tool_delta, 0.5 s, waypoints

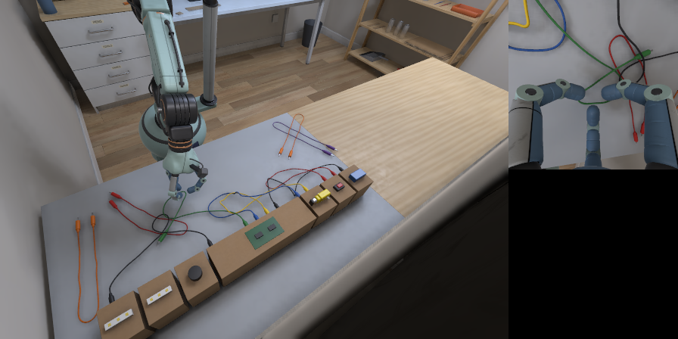R -177 586 374, -7 94 -34, -94 -17 -29, 24, tips 0 -20 133, 17 10 132, -18 10 132. Base. Camera 636, 5 78 63, 100 -6 0

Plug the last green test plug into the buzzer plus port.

R506507523499500502499t500499500i500500500m500500500 B500500500
